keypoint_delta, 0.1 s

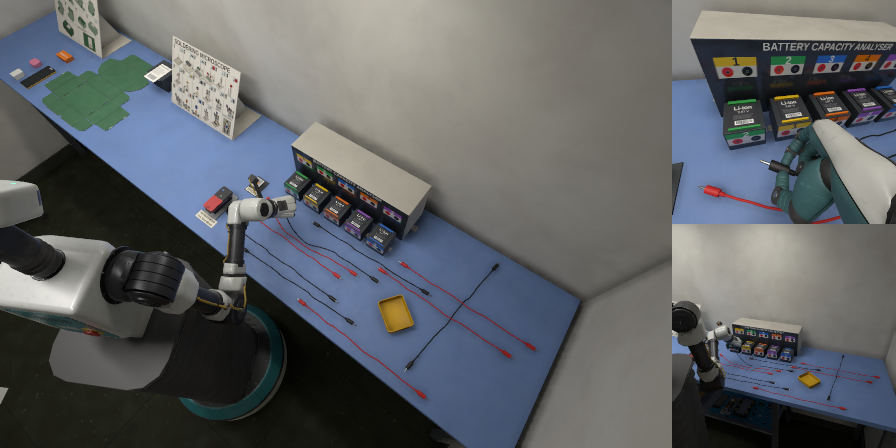R -226 1114 699, -24 89 40, 94 10 33, 0, tips 17 34 106, 19 55 108, 7 44 65, -10 41 58, -21 40 52. Base. Camera 1207, -2 87 49, 100 3 0

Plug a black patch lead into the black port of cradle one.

R514500483518496519511497508t502516490i504483489m500501498r500501499l500500500 B500500500
